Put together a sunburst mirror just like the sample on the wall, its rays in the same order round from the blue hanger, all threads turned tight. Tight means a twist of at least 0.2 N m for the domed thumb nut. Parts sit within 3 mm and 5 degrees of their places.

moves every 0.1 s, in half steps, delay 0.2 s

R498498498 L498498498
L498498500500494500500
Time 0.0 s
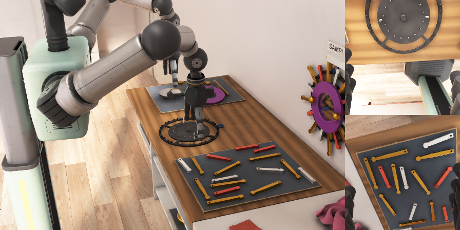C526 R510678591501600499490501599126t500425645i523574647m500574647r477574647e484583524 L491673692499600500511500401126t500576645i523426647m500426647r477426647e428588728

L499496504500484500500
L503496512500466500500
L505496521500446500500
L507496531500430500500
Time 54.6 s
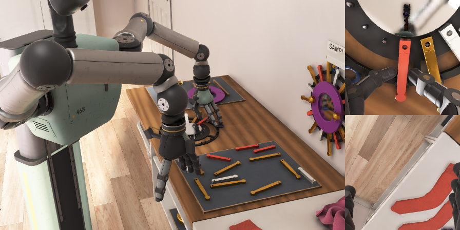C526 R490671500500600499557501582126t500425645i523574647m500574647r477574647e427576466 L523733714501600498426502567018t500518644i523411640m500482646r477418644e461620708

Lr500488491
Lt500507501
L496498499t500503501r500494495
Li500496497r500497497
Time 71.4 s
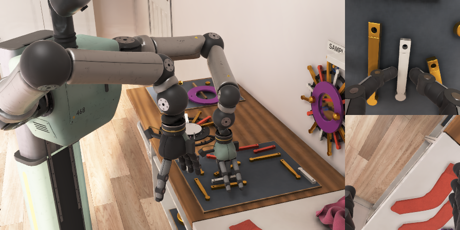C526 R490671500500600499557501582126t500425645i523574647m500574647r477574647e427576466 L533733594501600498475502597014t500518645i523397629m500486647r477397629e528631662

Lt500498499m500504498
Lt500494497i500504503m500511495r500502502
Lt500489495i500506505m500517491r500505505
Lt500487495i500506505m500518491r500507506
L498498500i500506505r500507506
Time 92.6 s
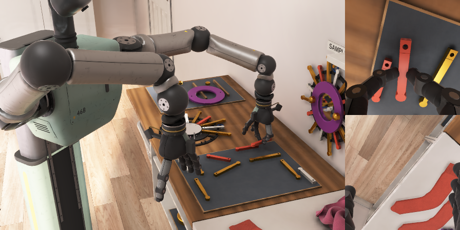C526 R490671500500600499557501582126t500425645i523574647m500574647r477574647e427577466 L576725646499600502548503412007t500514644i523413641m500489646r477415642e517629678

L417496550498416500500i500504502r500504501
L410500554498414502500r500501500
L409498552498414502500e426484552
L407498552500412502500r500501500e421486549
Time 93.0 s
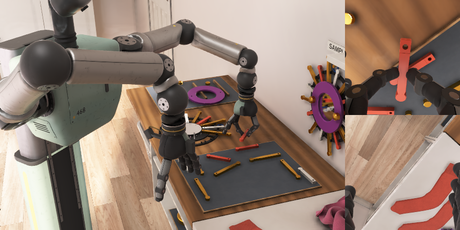C526 R490671500500600499557501582126t500425645i523574647m500574647r477574647e427577466 L559722657499600501592501460007t500514644i523421645m500489646r477422645e504625691

L411498551500412500500
L414498553498412500500
L417500550498414500500
L431500538498426500500e431494520
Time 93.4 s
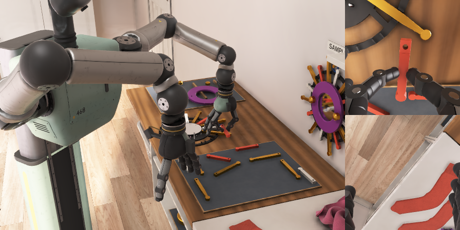C526 R490671500500600499557501582126t500425645i523574647m500574647r477574647e427577466 L540722668499600500597501524007t500514644i523421645m500489646r477423645e486621701

L444506531498438502500e446500515
L466518520498458502500e469504509
L480530511500476500500
L491530504500490500500
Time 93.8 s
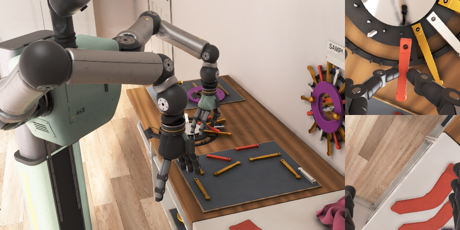C526 R490671500500600499557501582126t500425645i523574647m500574647r477574647e427577466 L526723676499600499572502569007t500514644i523421645m500489646r477423645e470618707

L496520501
L498510500
hold
hold
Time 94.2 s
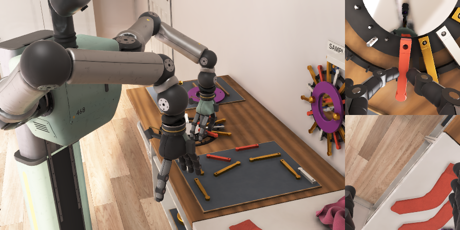C526 R490671500500600499557501582126t500425645i523574647m500574647r477574647e427577466 L525729677499600498567502574007t500514644i523421645m500489646r477423645e469619707

hold
L499500496502500500500
L501502496502500502500
L501504496
L500506498
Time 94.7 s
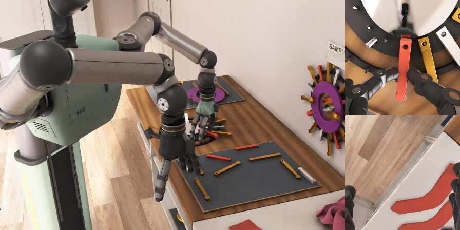C526 R490671500500600499557501582126t500425645i523574647m500574647r477574647e427577466 L525729677499600499567502574007t500514644i523421645m500489646r477423645e470619707

L498508498
L498508498
L498506498
L498506500
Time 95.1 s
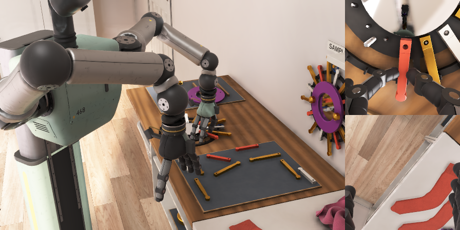C526 R490671500500600499557501582126t500425645i523574647m500574647r477574647e427577466 L525731677498600500567502574007t500514644i523421645m500489646r477423645e472620706

L498504500
L496502501
L496502501
hold
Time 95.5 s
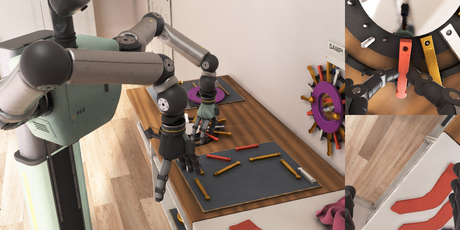C526 R490671500500600499557501582126t500425645i523574647m500574647r477574647e427577466 L526733677498600500567502574007t500514644i523421645m500489646r477423645e473620706

hold
L496496501
L496492501
L496486501
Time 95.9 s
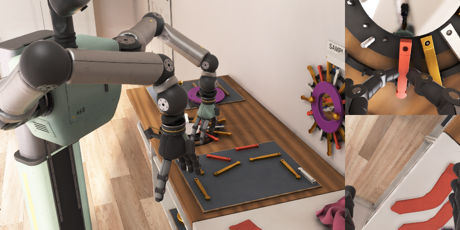C526 R490671500500600499557501582126t500425645i523574647m500574647r477574647e427577466 L526733677498600500567502574007t500514644i523421645m500489646r477423645e473620706

L496484501
L498486498
L500488498
hold
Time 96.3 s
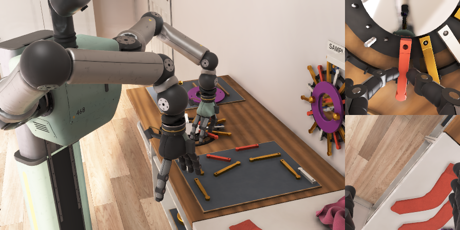C526 R490671500500600499557501582126t500425645i523574647m500574647r477574647e427577466 L525730677498600500567502574007t500514644i523421645m500489646r477423645e472619706

hold
hold
L496502501500500498500
L496504501497500497500
L498506500
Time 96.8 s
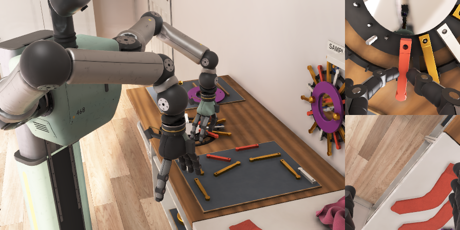C526 R490671500500600499557501582126t500425645i523574647m500574647r477574647e427577466 L525729677498600499567502574007t500514644i523421645m500489646r477423645e471619706

L500506498
L498506498e504510499
L498508500
L498508500
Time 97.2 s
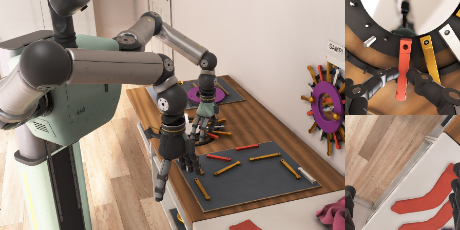C526 R490671500500600499557501582126t500425645i523574647m500574647r477574647e427577466 L525731677499600498567502574007t500514644i523421645m500489646r477423645e471619706

L496506499
L496504499
L498502500
hold
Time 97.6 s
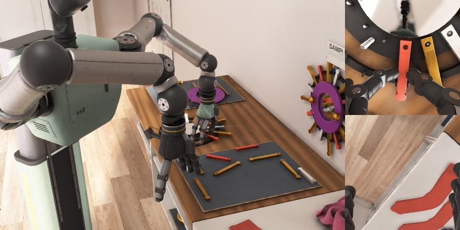C526 R490671500500600499557501582126t500425645i523574647m500574647r477574647e427577466 L525733677499600498567502574007t500514644i523421645m500489646r477423645e471620706

hold
Lt500495498m500510496
L498500498t500500499m500501500
Lt500501500m500499500
Lt500501500
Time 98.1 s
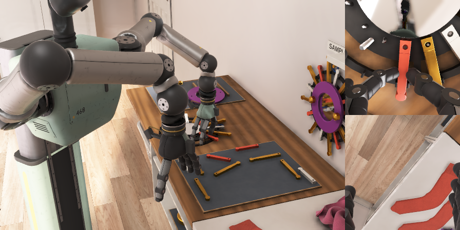C526 R490671500500600499557501582126t500425645i523574647m500574647r477574647e427577466 L525733677499600498567502574008t500514644i523421645m500489646r477423645e471620706

L498500500t500501500m500499499
Lt500502501i500498499m500499500r500498499
Lt500507501i500496498m500494500r500495498
Lt500513501i500486492m500490500r500485492
Lt500515502i500486492m500492500r500485492
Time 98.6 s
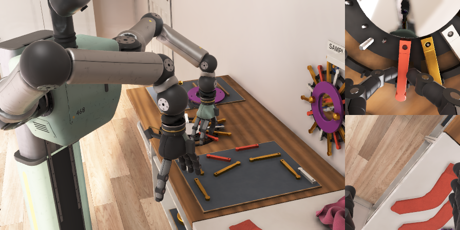C526 R490671500500600499557501582126t500425645i523574647m500574647r477574647e427577466 L525733677499600498567502574010t500514643i523421645m500486646r477423645e472620706

Lt500516502i500487491r500486492
Lt500515502i500488491r500489492
Lt500513502i500491493r500491493
Lt500511502i500493494
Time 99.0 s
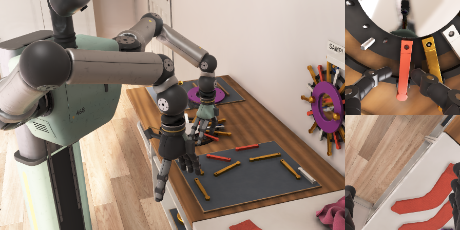C526 R490671500500600499557501582126t500425645i523574647m500574647r477574647e427577466 L525733677499600498567502574025t500521643i523409638m500478646r477409638e472620706

Lt500507502r500496496
L498498502t500505502r500498498
Lt500504502
L500492502
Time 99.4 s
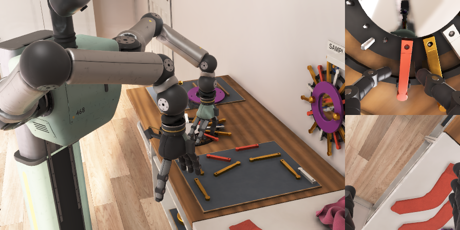C526 R490671500500600499557501582126t500425645i523574647m500574647r477574647e427577466 L525733676499600498567502574033t500529644i523399630m500478646r477399631e472620706

L498482502t500503501
L503466497500502500500t500502501
L510450490502504500500t500501500
L524448472502508500500t500497499
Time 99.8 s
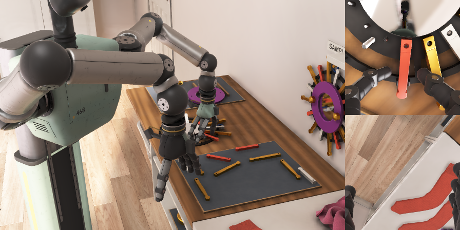C526 R490671500500600499557501582126t500425645i523574647m500574647r477574647e427577466 L525732677499600498567502574034t500530646i523398629m500478646r477398629e471620707

L541464456500512500500t500494499
L559482437500516502500t500494499e577520478
L578492420500520500500
L588496412500522500500
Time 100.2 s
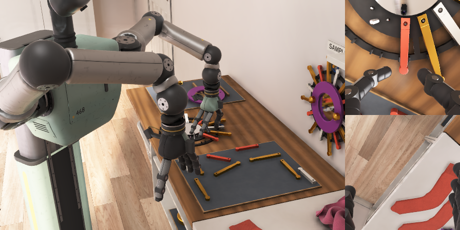C526 R490671500500600499557501582126t500425645i523574647m500574647r477574647e427577466 L531723671499600499571501570033t500529645i523398629m500478646r477398629e475619705

L590498408500522500500
L593498405500522500500
L591496407502522500500
L593496405502524498500
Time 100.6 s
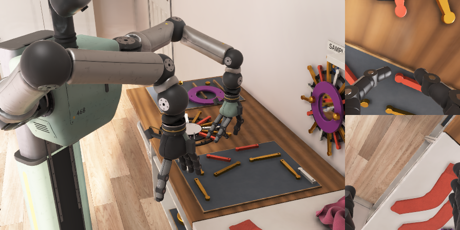C526 R491671500500600499557501582126t500425645i523574647m500574647r477574647e427577466 L550722653498600499582502558030t500525645i523398629m500478646r477398629e497624695

L593496405500522498500e589512404
L593498405500522498500e584508392
L588500408500522498500e574498386
L578510418502522498500e567488382
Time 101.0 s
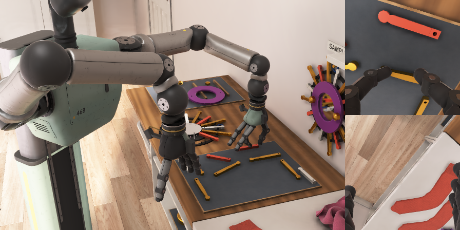C526 R490671500500600499557501582126t500425645i523574647m500574647r477574647e427577466 L570722632498600499590503543029t500525645i523398629m500478646r477398629e518628676

L570518430502520498500
L550524451502514498500
L528524471500508498500
L515512484500506498500
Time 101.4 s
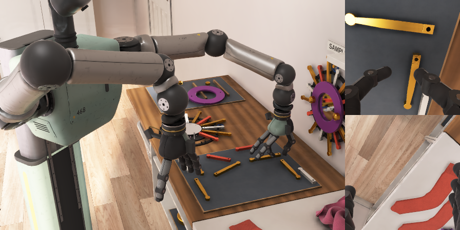C526 R490671500500600499557501582126t500425645i523574647m500574647r477574647e427576466 L589725615498600500596502528029t500525645i523398629m500478646r477398629e532627652

hold
hold
L496498499
hold
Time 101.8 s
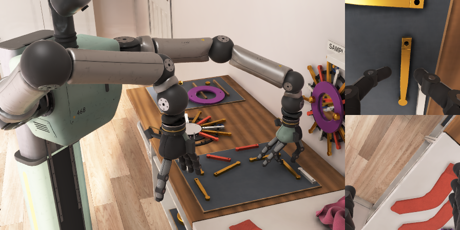C526 R490671500500600499557501582126t500425645i523574647m500574647r477574647e427576466 L593728610498600500597502523029t500525645i523398629m500478646r477398629e535629643

hold
L500504500498496500500t500498500m500501500
L502510502498494500500
L502516502t500494499i500501502m500508498r500502502
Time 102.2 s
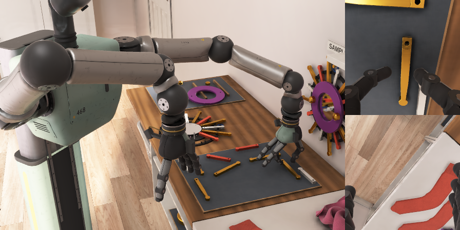C526 R490671500500600499557501582126t500425645i523574647m500574647r477574647e427576466 L593728610498600500597502524029t500525645i523398629m500478646r477398629e535629644

L498516500t500498500i500499500m500502500r500499500
L496514501t500496499i500501501m500505499r500501501
L498510498t500492498i500505504m500510497r500504503
L498504498t500500501i500500499m500499501r500500499
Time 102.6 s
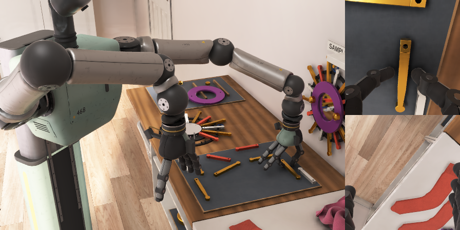C526 R490671500500600499557501582126t500425645i523574647m500574647r477574647e427576466 L594732610498600499597503526022t500521645i523397629m500482646r477397629e535631642

Lt500502501i500497498r500496496
Li500497497r500498498
L496502501t500504501i500496496r500498498
Lt500501501i500497497m500501500r500496496
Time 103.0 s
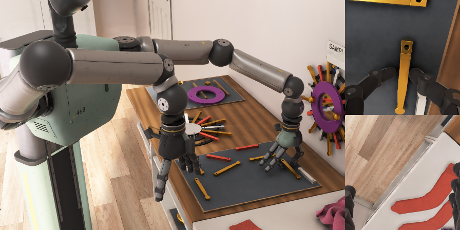C526 R490671500500600499557501582126t500425645i523574647m500574647r477574647e427576466 L594733610498600499597502526018t500518644i523401632m500483646r477402633e535632642

Lt500497501m500505500
L498500500
Lt500497501m500505500
Lt500496500m500505500
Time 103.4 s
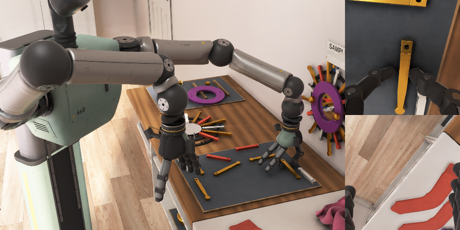C526 R490671500500600499557501582126t500425645i523574647m500574647r477574647e427576466 L594733610498600499597502526016t500518644i523398629m500484647r477403634e535632642

Lt500495500m500505500
Lm500502500
Lt500496498i500500501m500506497
L496502499t500490496i500504504m500516493r500498498
Lt500485492i500506505m500524487r500501501
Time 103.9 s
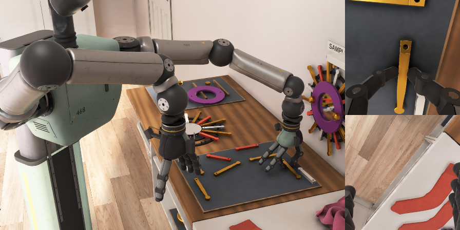C526 R490671500500600499557501582126t500425645i523574647m500574647r477574647e427576466 L594733610498600499597502526010t500515645i523398629m500487647r477402634e535632642

L494500501t500484492i500508506m500524487r500504503
L492490502t500484493i500507505m500524488r500505504
L491476504i500507505r500505504
L480456513i500507504m500524487r500505503
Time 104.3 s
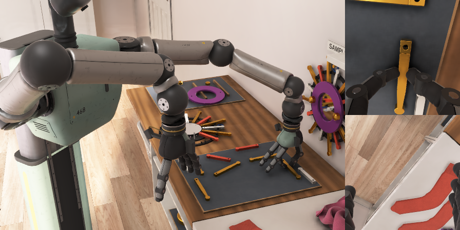C526 R490671500500600499557501582126t500425645i523574647m500574647r477574647e427576466 L594733610498600499597502526007t500514644i523402633m500489646r477404635e535632641

L463446527502498500500i500507504r500503502
L440454544502496500500i500507504r500503502
L423472559500494500500i500507504r500504503
L409488570498492500500
